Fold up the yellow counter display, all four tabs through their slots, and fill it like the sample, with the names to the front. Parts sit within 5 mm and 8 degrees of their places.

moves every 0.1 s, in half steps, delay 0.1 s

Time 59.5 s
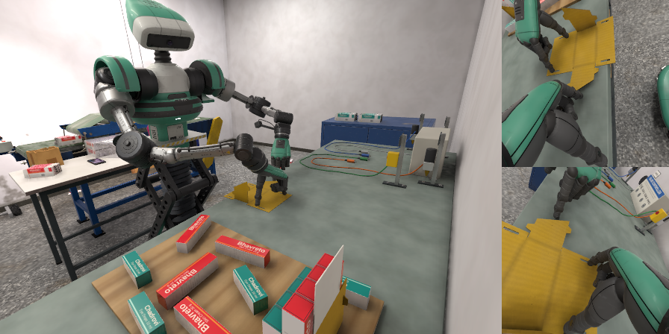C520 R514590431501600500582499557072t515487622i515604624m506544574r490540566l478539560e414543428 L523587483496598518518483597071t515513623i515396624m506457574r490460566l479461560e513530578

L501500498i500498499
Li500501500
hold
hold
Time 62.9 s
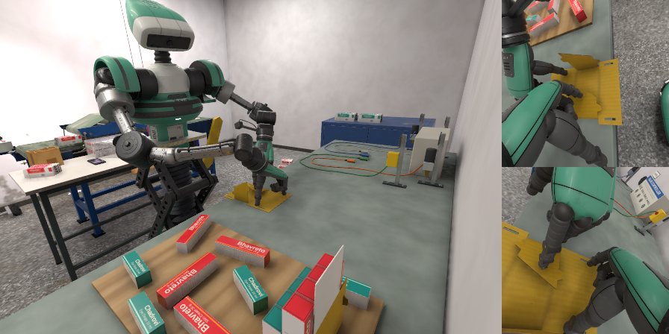C520 R514590430501600500582499557070t515487622i515602625m506544574r490540566l478539560e414543428 L504585458496598518518483597072t515512623i515394623m506457574r490460566l479461560e513537556

L503512500
hold
hold
hold
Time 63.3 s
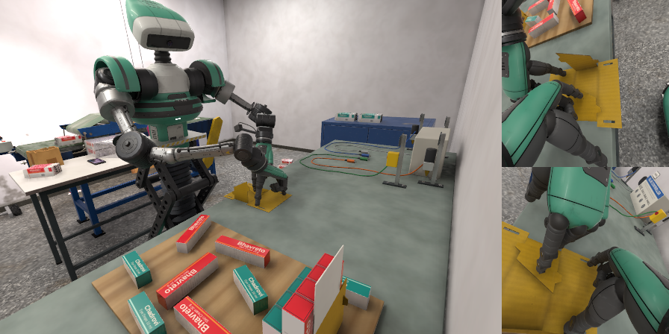C520 R514590431501600500582499557070t515487622i515602625m506544574r490540566l478539560e414543428 L504585458496599516518485597071t515512623i515396624m506457574r490460566l479461560e513538556

Li500498499
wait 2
Rt502505501 L503506500
L506488505i500499500
L513468510i500501500
L525448524i500502501
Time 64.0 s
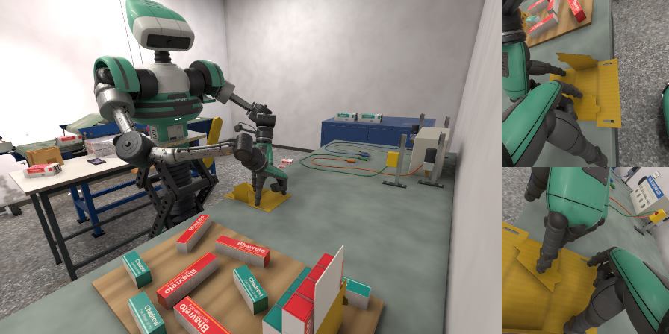C520 R514590430501600500582499557070t515487622i516602625m506544574r490540566l478539560e414543428 L504584459496598517518484597072t515512623i515394623m506457574r490460566l479461560e513536557

L534446538i500500501
L541462548
L541480548
Rt501505501 L538490543
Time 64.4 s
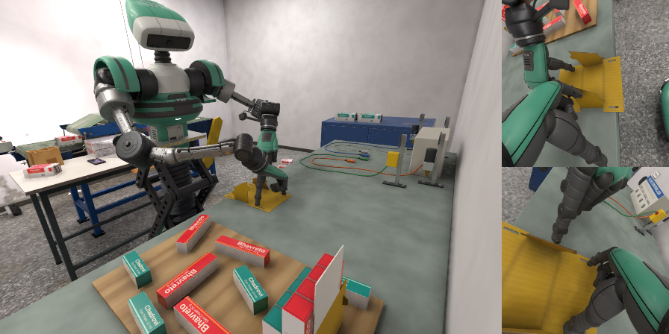C520 R514590430501600500582499557070t515487622i516602625m506544574r490540566l478539560e414543428 L511575467497598518517483597071t515512623i515396624m506457574r490460566l479461560e516532565

L532494534
L520498517
L508500506
hold
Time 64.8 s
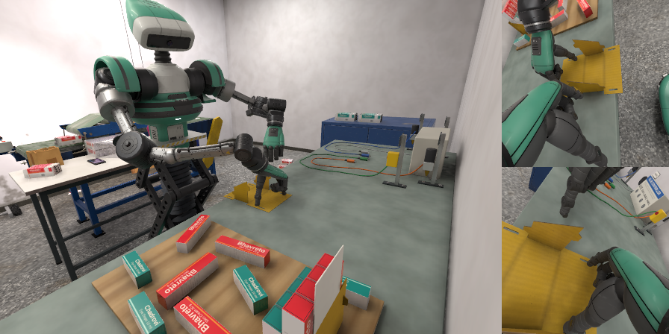C520 R514590430501600500582499557070t515487622i516602625m506544574r490540566l478539560e414543428 L516573473496598518517483597071t515512623i515397624m506457574r490460566l479461560e516530570

hold
L502502497
hold
Ri500489503
hold
Rt500505501i500489502
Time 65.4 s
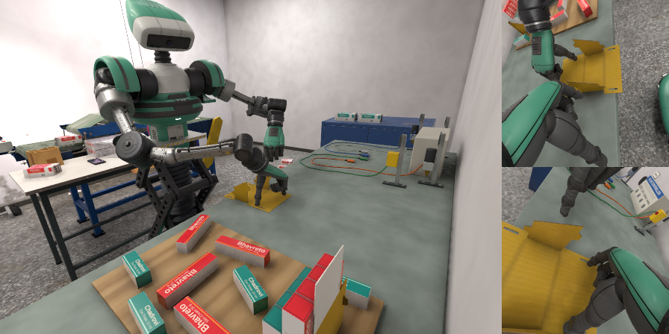C520 R514590430501600500582499557070t515487622i515602625m506544574r490540566l478539560e414543428 L516573473496598518517483597071t515512623i515397624m506457574r490460566l479461560e516530570

Ri500490502
Ri500491502
hold
Ri500490502
R497518498 L498492499
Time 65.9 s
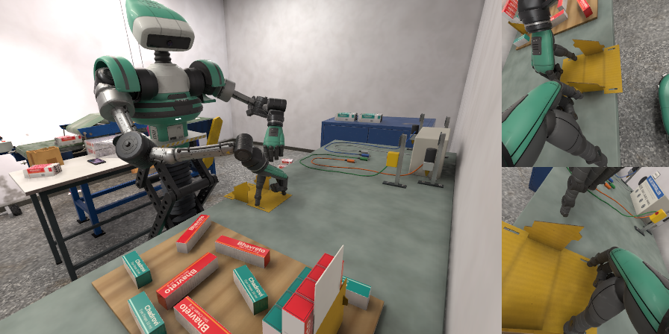C520 R514590431501600500582499557070t515487622i515602625m506544574r490540566l478539560e414543428 L516573473496598518517483597071t515512623i515397624m506457574r490460566l479461560e516530569

R501508498 L492474501
R503500500 L476462492496500495500e507486500
R503496500i501491502 L456458475491498488500
R498490499 L439476454487496480500
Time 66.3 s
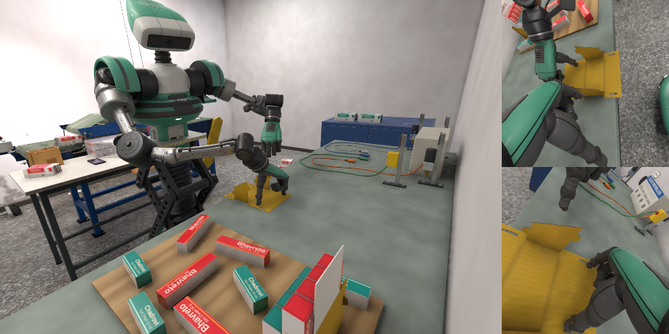C520 R515589431500600501582499557063t515491623i515596626m506544574r490540566l478539560e415543428 L511567471500599515516485597071t515512623i515397624m506457574r490460566l479461560e517528569

R497482498 L431504436484494475500
R506474489498506499500t500497500i500503500 L432534427480494473500
R520468477500518497500t500496500i500511498 L442556427481496476500
R531470466499536494500i500512497 L458572439483496480500
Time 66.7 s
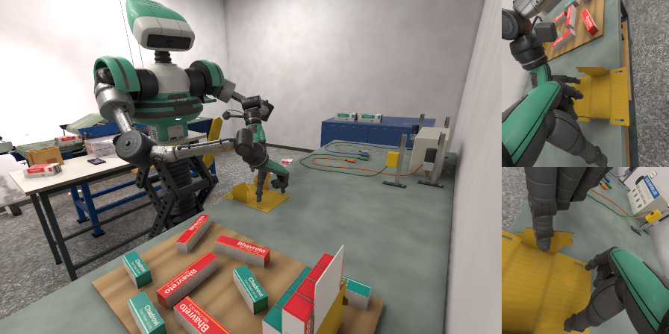C520 R516585428501600500585499552066t515489623i516597626m506544574r490540566l478539560e415542427 L499571457517598504511494599071t515512623i515397624m506457574r490460566l479461560e514535559

R535478456499556492500 L475580454486496485500
R536486452497570488500i500504499 L488576469491498488500
R536490452498576486500 L499564482495500494500
R535496454498576486500 L503550490
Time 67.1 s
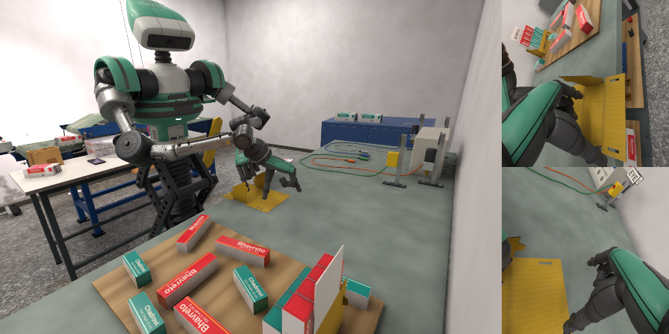C520 R523581419508600497599493510071t515488623i516604624m506544574r490540566l478539560e414543427 L496586449525597497509500600071t515512623i515397624m506457574r490460566l479461560e509543555

R535500456496578485500 L502538497498500499500
R532508461495576486500 L500524500
R527512468497568488500 L500514503
R520518473497556490500 Lt502498501i501497499
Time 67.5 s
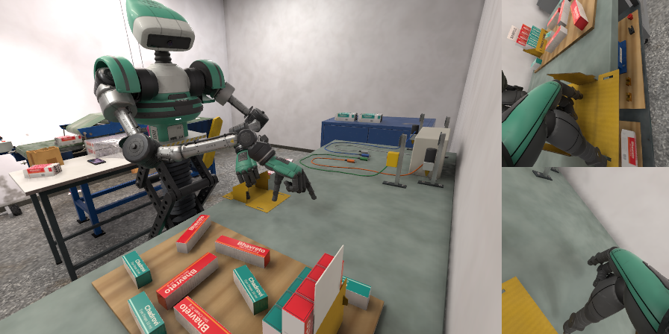C520 R530582410513599490590484460071t515488623i516605624m506544574r490540566l478539560e418546434 L496590448526597496509502600072t513514622i514397624m506457574r490460566l479461560e508544555

R516526479498542493500
R510528487498526496500 Li502496499
R504524495498512499500 Lt503497501
R501516498498504499500 Li502495498
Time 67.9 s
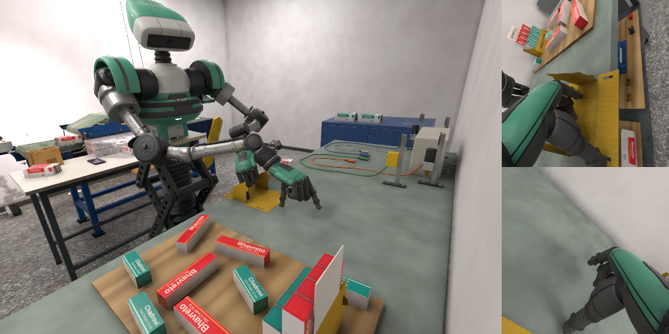C520 R532587407514598486579480442071t515488623i516605624m506544574r490540566l478539560e422546438 L496590448526597496509501600072t513514622i515396624m506457574r490460566l479461560e508544555

Lt504497501
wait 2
Lt504496502
hold
Li502495498
R501502498 L502514501t505496501
R501498498 L502518501503498500500t505496502i502494498
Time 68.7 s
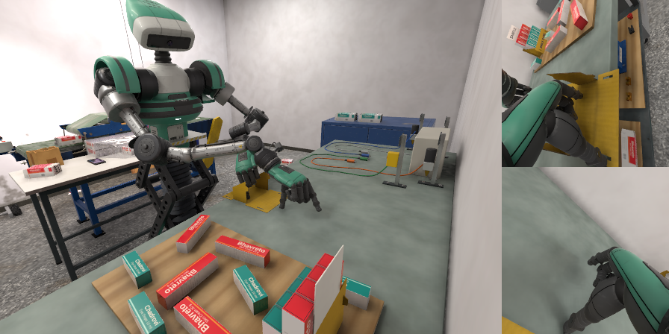C520 R532587407514598486579480442071t515488623i516605624m506544574r490540566l478539560e422546439 L496590448526597496509501600072t514513623i515396624m506457574r490460566l479461560e508544555

R501496498t500499500
Lt505495502
L502518501503500502500
Rt500501500
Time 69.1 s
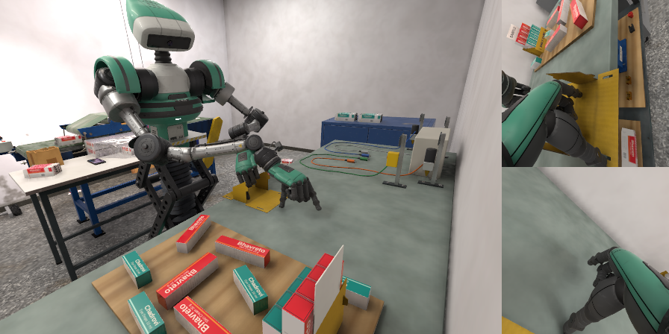C520 R532587408514598485579480442072t515487623i516605624m506544574r490540566l478539560e422546439 L496590448527596497508500600073t514513623i515393623m506457574r490460566l479461560e508544555

Lt506495502
hold
Li502499500
Lt506495502
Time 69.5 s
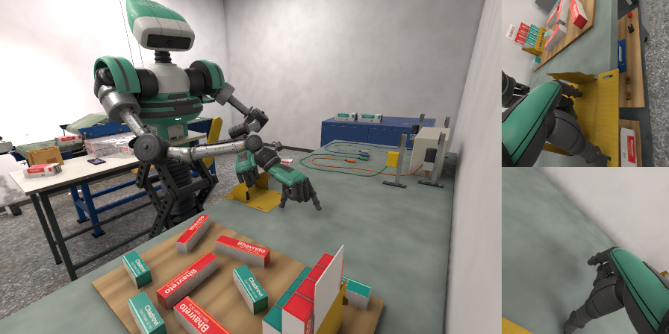C520 R532587407514598485579480442071t515488623i516605624m506544574r490540566l478539560e422546439 L496590448526596497509500600073t514513623i515393623m506457574r490460566l479461560e508544555

Lt506494502
Li502500500
hold
Lt507494502
Li503501501
R494502501500502500500
R485500504500504500500 L502520501i502502501
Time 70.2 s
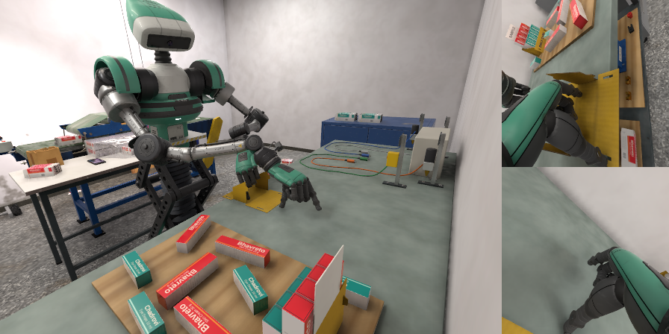C520 R532587408514598485579480442071t515488623i516605624m506544574r490540566l478539560e421547439 L496590448526596497509500600073t515513623i515392623m506457574r490460566l479461560e508544555

R481504506 Lt507493502
R486508505 Li502502501
R493508502 L500520503504498501500
R496504502 Li502503501
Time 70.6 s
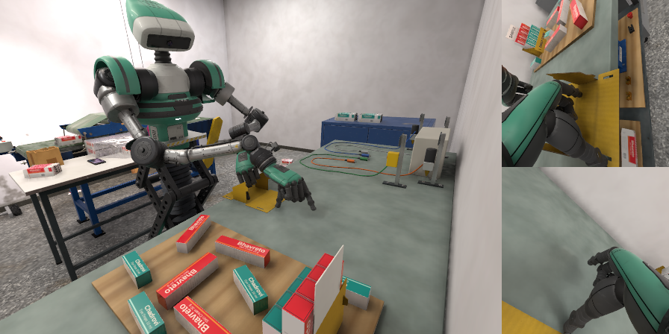C520 R529587409514598485578479441071t515488623i516605624m506544574r490540566l478539560e418549439 L496590448526596498509500600073t515513623i515393623m506457574r490460566l479461560e508544555

R496506502t500499500 Lt507492502
R496506502
R496506502 Li502504502
R496508502 Li502505502
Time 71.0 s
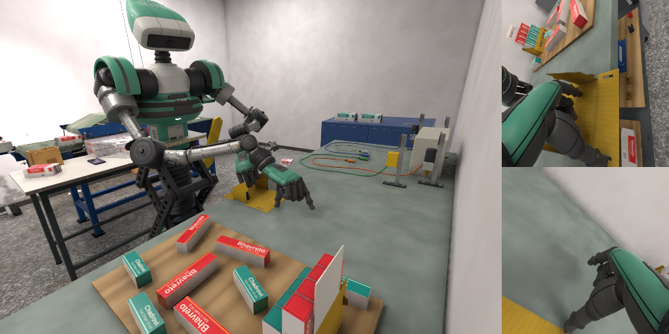C520 R528587410514598485578480441070t515489623i516605624m506544574r490540566l478539560e418550439 L496590448526596497509500600074t515513622i515392623m506457574r490460566l479461560e508544555

Rt501497499 Lt507494501
R498504499 Lt507495501i502506502
R500500497
R500496497t501496499 Lt508496501i502507503
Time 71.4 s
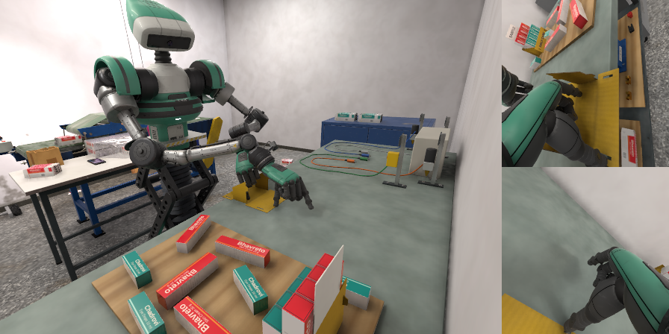C520 R527587410514598485578480441071t515488623i516605624m506544574r490540566l478539560e417550439 L496590448526596497509500600074t515513622i515392623m506457574r490460566l479461560e508544555

R501486498 Li502508503
R499478502t500499500
R495468504t500502501e495492484 Li501508503
R491460506e490486473 Li501509503
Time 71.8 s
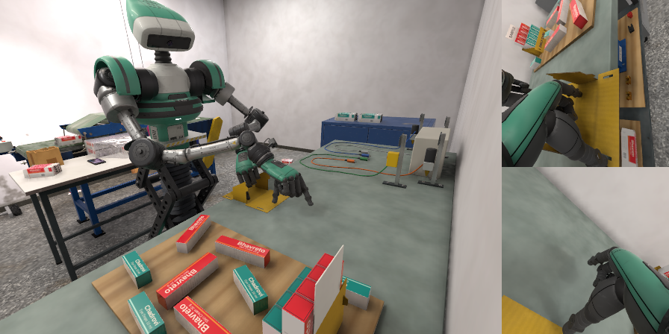C520 R527583411514598485578480441073t515486622i516605624m506544574r490540566l478539560e416549438 L496590448526596497509500600074t515513622i515392623m506457574r490460566l479461560e508544555

R484452511e487488470
R476452519e483492472
R468454526e478500479 Lt507495501i502509503
R464458528 Li502510503
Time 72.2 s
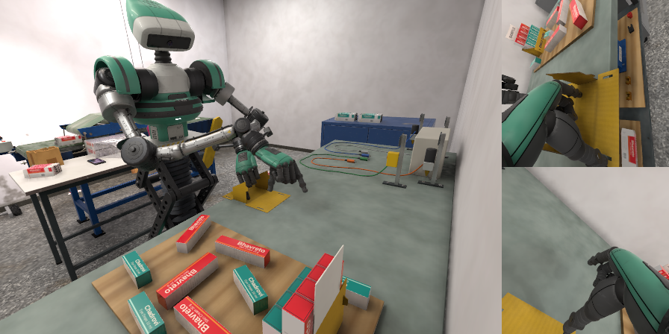C520 R522572415515598485578479441072t516488623i516605624m506544574r490540566l478539560e413548432 L496590448526596497509500600074t515513622i515393623m506457574r490460566l479461560e508544555

R462470531 Lt506495501
R462480531
R467490528 Li502511503
R472496524 Lt505495501
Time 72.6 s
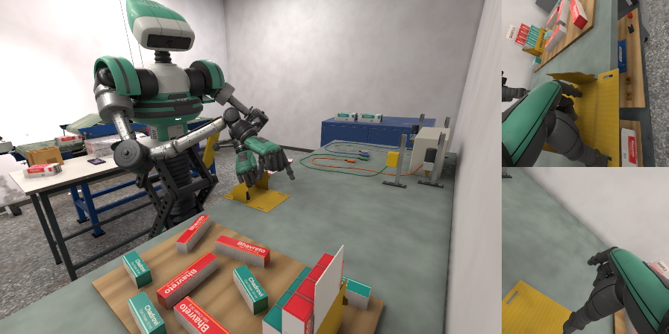C520 R514567421515598485578479441072t516488623i516605624m506544574r490540566l478539560e408551432 L496590448526596497509501600074t515513622i515393623m506457574r490460566l479461560e508544555

R480500517 Li502513504
R486502509 Li502514504
R492502504 Li502516505
R496502502 Lt506495501i502516504
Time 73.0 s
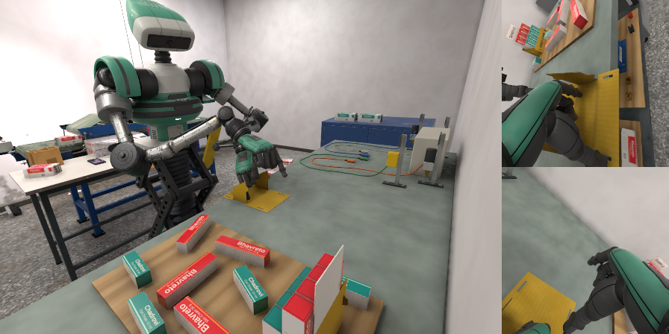C520 R510567424515598485578479441072t516488623i516605624m506544574r490540566l478539560e405552432 L496590448526596497509501600074t515514622i515393623m506457574r490460566l479461560e508544555

Lt504494501
hold
R502498497 Lt504494501
R506494495
R506488495 Li503515504
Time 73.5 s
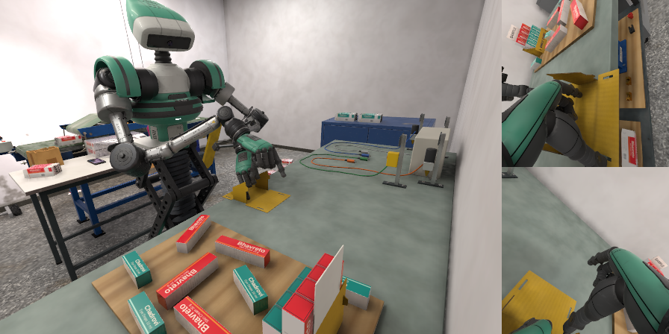C520 R510567424514598485578479441072t516488623i516605624m506544574r490540566l478539560e405552432 L496590448526596497509501600074t514514621i515393623m506457574r490460566l479461560e508544555

R505486494
R506484492
R511484488
R512488491
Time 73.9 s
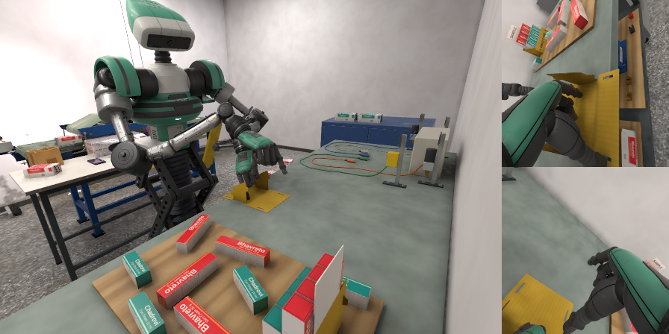C520 R511563423514598485578479441072t516488623i516605624m506544574r490540566l478539560e407551432 L496590448526596496509501600074t514514621i515394623m506457574r490460566l479461560e508544555

hold
hold
hold
hold
Li503515504
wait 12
Li504515504
hold
hold
hold
Li503515504
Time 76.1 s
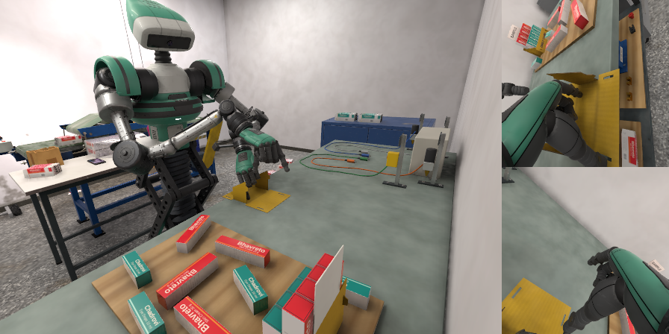C520 R512562423514598485578479441072t516488623i516605624m506544574r490540566l478539560e408550431 L496590448526596496509501600074t514514621i515393623m506457574r490460566l479461560e508544555

hold
hold
hold
hold
hold
hold
hold
hold
hold
hold
hold
hold
Li502515504
hold
hold
hold
hold
hold
hold
hold
Li503515504
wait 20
R504502495
R515504486
R530508477
R544518465
R551530456e528472486
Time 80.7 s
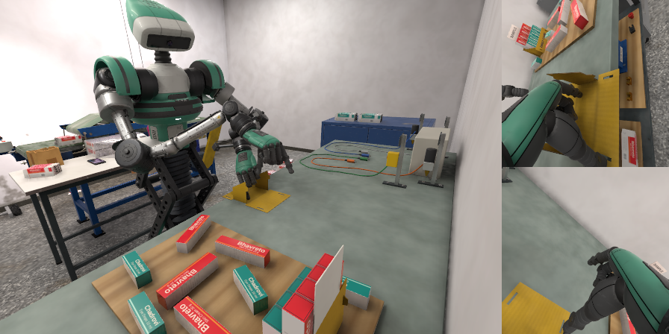C520 R518564419514598485578480441072t516488623i516605624m506544574r490540566l478539560e411548432 L496590448526596496509501600074t514514621i515393623m506457574r490460566l479461560e508544555

R554550451e526468482
R552564451e526476495
R542574461e523492510
R529572472498500499500e516500515
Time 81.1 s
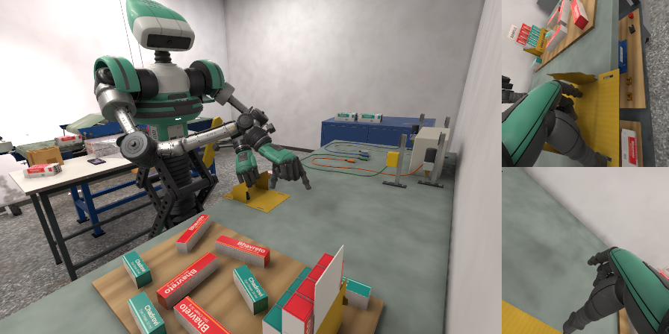C520 R527576410514598485578480441072t516488623i516605624m506544574r490540566l478539560e417543431 L496590448526596496509501600074t514514621i515394623m506457574r490460566l479461560e508544555

R519564482e510504513
R510550490e504504511
R504536495
R502524497
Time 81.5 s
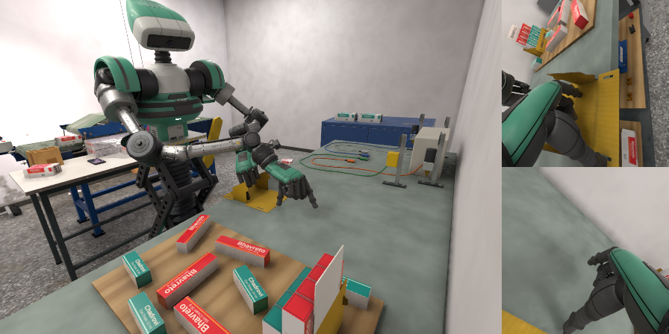C520 R530586408514598484578479441072t516488623i516605624m506544574r490540566l478539560e419544433 L496590448526596496509501600074t514514621i515394623m506457574r490460566l479461560e508544555

R501514498
hold
R500506497
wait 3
R500502497 L502520504504500501500
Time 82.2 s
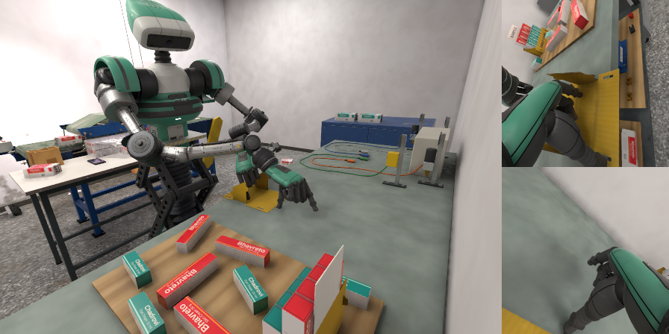C520 R530587408514598485578479441072t515488623i516605624m506544574r490540566l478539560e419544433 L496590448526596496509501600074t514514621i515393623m506457574r490460566l479461560e508544555

R500498497 L502520504502500501500
hold
hold
R501500498 L502520504504500501500
hold
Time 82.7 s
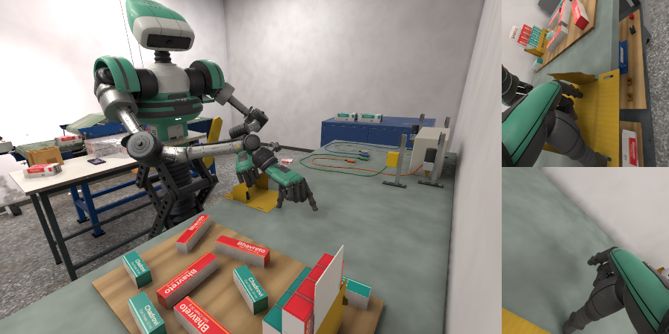C520 R530587408514598484578479441072t515488623i516605624m506544574r490540566l478539560e419544433 L496590448526596496509502600073t514514621i515395624m506457574r490460566l479461560e508544556

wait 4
R499504502
R495506504
R494508505
R495506504
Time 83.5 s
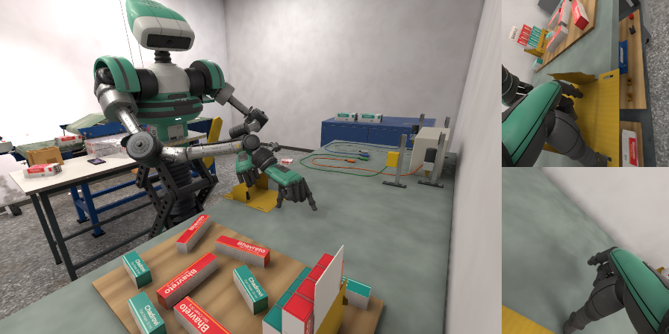C520 R529587408514598484578479441071t516489623i516605624m506544574r490540566l478539560e418545433 L496590448526596495509502600073t514514621i515395624m506457574r490460566l479461560e508544556

R495506504
R495506504t500497499
R498508503
R498508503t500496499
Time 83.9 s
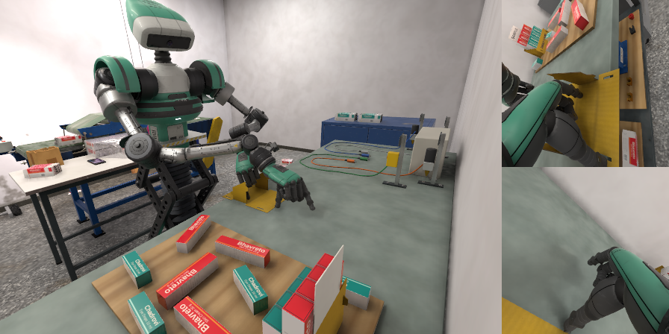C520 R528587409514598484578479441068t515491624i516605624m506544574r490540566l478539560e417546433 L496590448526596495509502600073t514514621i515395624m506457574r490460566l479461560e508544556

R499504502t500495498
R498502499t500494498
R498498499t501492498
R500492500t500492498
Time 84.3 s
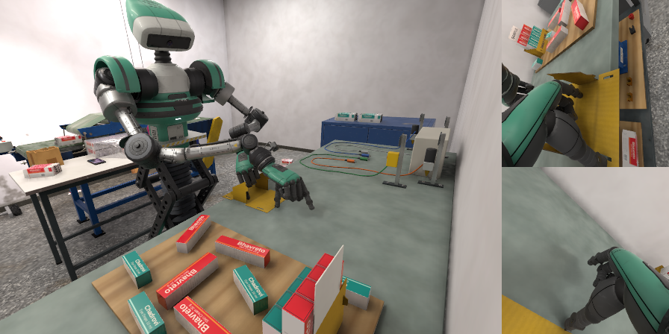C520 R528587410514598484578479441068t515491624i516605624m506544574r490540566l478539560e417546433 L496590448526596495509502600073t514514621i516395624m506457574r490460566l479461560e508544556

R499484502t500491497
R496476505t500490497
R492466507
R487460510t500489496
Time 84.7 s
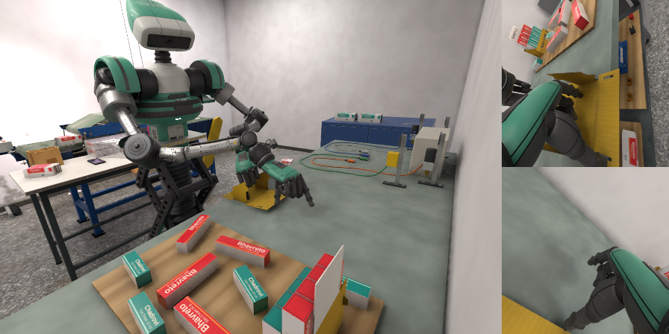C520 R527583410515598484578479441067t515492624i516605624m506544574r490540566l478539560e416545432 L496590448526596495509502600073t515514621i516395624m506457574r490460566l479461560e508544556

R480454517t500488496 Li502514503
R471452526t500486495
R462456531
R456466535t501484494e472508487
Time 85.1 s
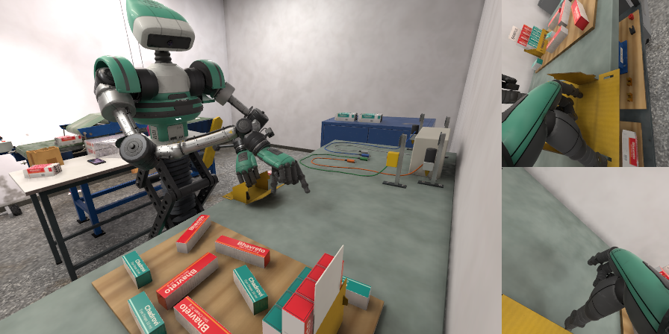C520 R523572413515597484578478441066t515493624i516605624m506544574r490540566l478539560e413546430 L496590448526596495509502600073t515514621i516395623m506457574r490460566l479461560e508544556

R458476536t501488495
R463482532 Li502512503
R468492526502500501500t500499500
R474496521t500503502
